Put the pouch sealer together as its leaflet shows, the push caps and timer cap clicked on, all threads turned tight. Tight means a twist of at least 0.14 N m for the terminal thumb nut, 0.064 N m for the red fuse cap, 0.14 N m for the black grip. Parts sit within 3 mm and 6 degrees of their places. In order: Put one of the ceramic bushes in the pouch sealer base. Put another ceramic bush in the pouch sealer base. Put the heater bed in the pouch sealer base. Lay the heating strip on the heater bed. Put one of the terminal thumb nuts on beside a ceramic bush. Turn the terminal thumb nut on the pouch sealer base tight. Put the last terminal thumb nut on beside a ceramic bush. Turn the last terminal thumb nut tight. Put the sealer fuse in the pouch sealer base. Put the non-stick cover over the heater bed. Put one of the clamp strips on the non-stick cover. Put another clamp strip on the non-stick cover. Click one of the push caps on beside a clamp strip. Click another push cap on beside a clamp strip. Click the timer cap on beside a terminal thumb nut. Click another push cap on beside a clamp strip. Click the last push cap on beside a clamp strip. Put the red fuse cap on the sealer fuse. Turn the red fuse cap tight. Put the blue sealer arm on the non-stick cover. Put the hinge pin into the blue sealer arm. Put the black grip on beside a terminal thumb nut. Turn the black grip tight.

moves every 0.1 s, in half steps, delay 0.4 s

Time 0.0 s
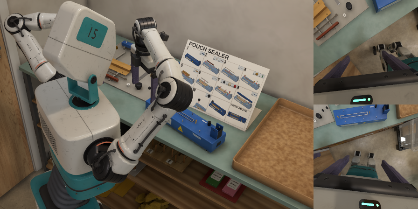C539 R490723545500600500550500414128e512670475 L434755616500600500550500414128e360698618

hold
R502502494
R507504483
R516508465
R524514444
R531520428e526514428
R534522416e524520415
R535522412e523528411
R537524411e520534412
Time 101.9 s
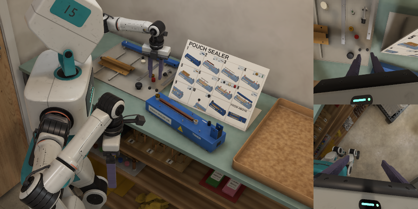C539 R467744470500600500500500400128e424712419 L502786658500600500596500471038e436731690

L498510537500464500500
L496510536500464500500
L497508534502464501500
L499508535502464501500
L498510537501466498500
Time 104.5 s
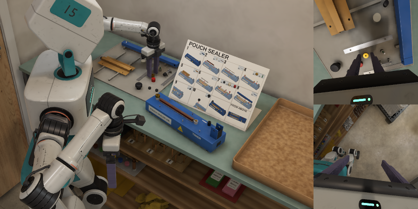C539 R467744470500600500500500400128e424712419 L499804689500600500570500572038e424732692

hold
L500500500
L500500500500500500476
hold
hold
hold
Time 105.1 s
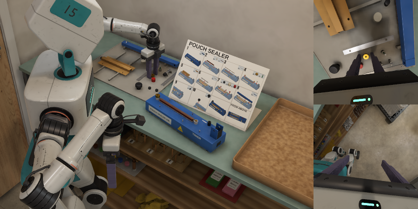C539 R467744470500600500500500400128e424712419 L499806689500600500570500572038e424732692

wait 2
L500498500
L500488500
L502472499500498500500
L503452497500488500500
L505438489500478500500
L513444468500470500500
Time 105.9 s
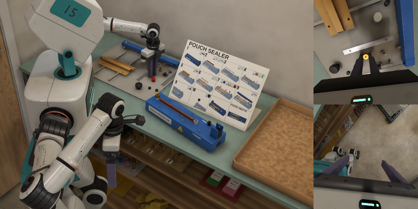C539 R467744470500600500500500400128e424712419 L499806689500600500570500572020e424732692

L523460448499466502500
L532476432499464502500
Re500502500 L534486424500464500500e548498491
L530488430500464500500
L527486439500464500500
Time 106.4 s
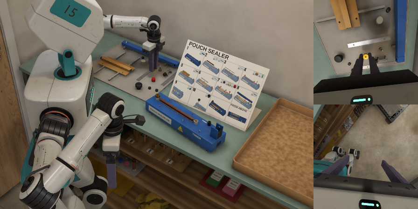C539 R467744470500600500500500400128e424712419 L500793686501600500558500582020e425731692

L524488442498466499500
L526488443498466499500
L524488442500464500500
L524490444500462500500
L526490445498464499500
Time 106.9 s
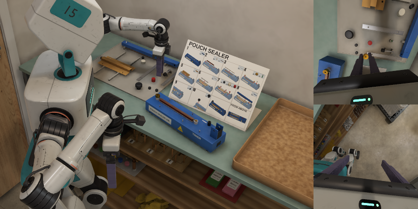C539 R467744470500600500500500400128e424712419 L509788668500600501527500596020e438731689

L526490445498464499500
L524490444500464500500
L524490444500464500500
Re498500499 L522492450500464500500e538490477
L521494456500466500500
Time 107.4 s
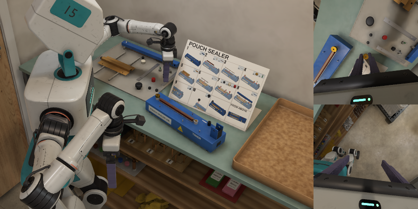C539 R467744470500600500500500400128e424712420 L516785652500600500493500600020e449732684

L520494458501474498500
L520494458501482498500
L519494455498478499500
L519494455498468499500
L522496452500464500500
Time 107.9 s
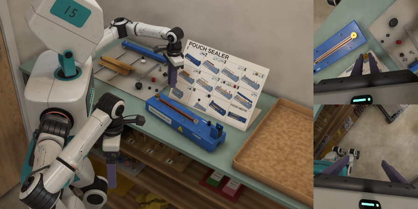C539 R467745470500600500500500400128e424712420 L522783638500600500460500592020e460730678

L525496447500464500500
L526496445500464500500
L524494444501464498500
L524494444501464498500
L524496444500464500500
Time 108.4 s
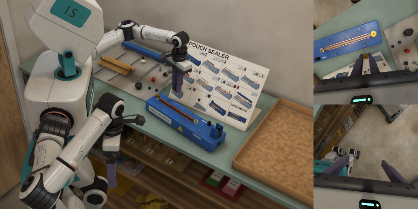C539 R467744470500600500500500400128e424712420 L528781625500600500437500578020e469729670

L526496445498464499500
L526494443499464498500
L527494441501464498500
L527494441500464500500
L528496437500464500500
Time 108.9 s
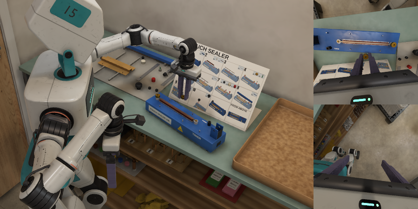C539 R467744470500600500500500400128e424712420 L535780610500600500414500551020e479728658

L529496435500464500500
L525498441501466498500
L522504450499468498500
L515518469499474498500
L508528486500482500500
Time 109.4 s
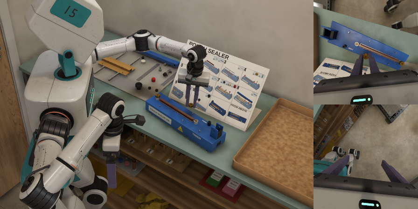C539 R468744470500600500500500400128e424712420 L542779594500600500402500519020e487726643

L504524495500492500500
L501516498
L498512499
L500510500
hold
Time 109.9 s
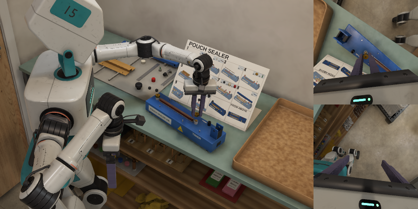C539 R467744470500600500500500400128e424712420 L547782582500600500400500492020e491727631

hold
hold
L500504500
L500510500
L500512500
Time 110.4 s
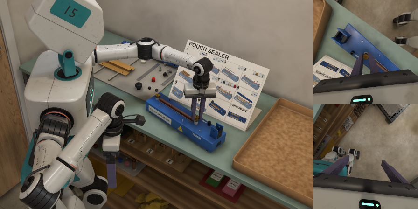C539 R468744470500600500500500400128e424712420 L547785582500600500400500491020e491729631

L500510500
L500506500
hold
hold
L499502502500542500500
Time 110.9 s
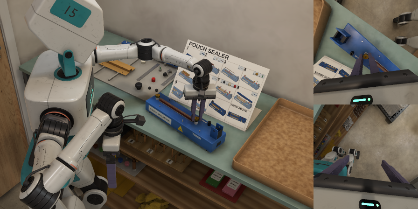C539 R467744470500600500500500400128e424712420 L547787582500600500400500491020e491729631

L500502500500586500500
L500502500500600500500
L502502501500602500500
L502502501500602500500
L502502501500602500500
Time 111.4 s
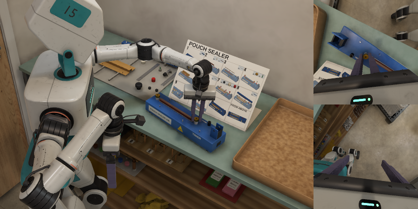C539 R467744470500600500500500400128e424712420 L547787582500600500401500514020e491730631

L502502501500602500500
L502502501501602498500
L502502501501602498500
L502502501500602500500
L502502501500602500500
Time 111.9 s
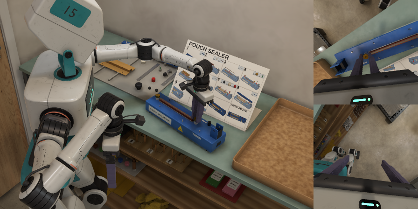C539 R467744470500600500500500400128e424712420 L547787582500600500455500590020e491729631

L502502501500602500500
L502502501500602500500
L502502499500602500500
L502502499500602500500
L501502498500602500500
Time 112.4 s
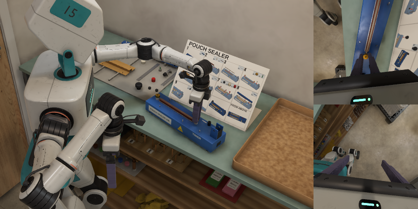C539 R467744470500600500500500400128e424712420 L547787582500600500549500587020e491729631

L501502498498602499500
L501502498498602499500
L501502498500602500500
L501502498500602500500
L501502498500602500500
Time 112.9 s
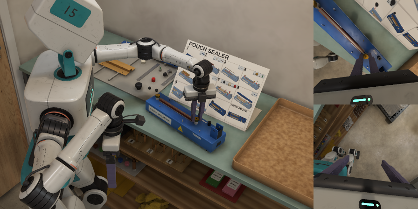C539 R467744470500600500500500400128e424712420 L547787582500600500600500509020e491728631

L500502500500602500500
L500502500500602500500
L500502500500602500500
L500502500500602500500
L500502500500596500500
